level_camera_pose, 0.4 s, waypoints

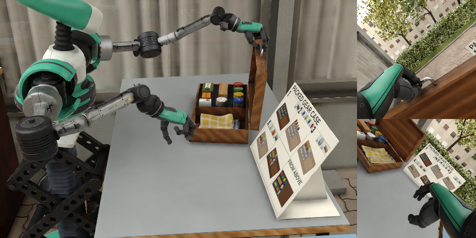R -22 716 1247, 11 99 3, 95 -11 28, 46, tips 15 16 124, 24 78 126, 7 77 125, -10 40 66, -21 39 59. L 319 567 1684, 44 89 -6, -89 45 12, 0, tips 16 -41 124, 23 -50 124, 7 -47 123, -10 -42 56, -22 -42 51. Base. Camera 1702, -1 46 89, 100 3 0
R495679562511599503595489528046t500500500i500500500m500500500r500500500l500500500 L580642671544589494411545512000t500500500i500500500m500500500r500500500l500500500 B500500500

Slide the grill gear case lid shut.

R494679562511599503595489528046t500499500l499500500 L570640672544589494411545512000t502480492i498507497m499506496
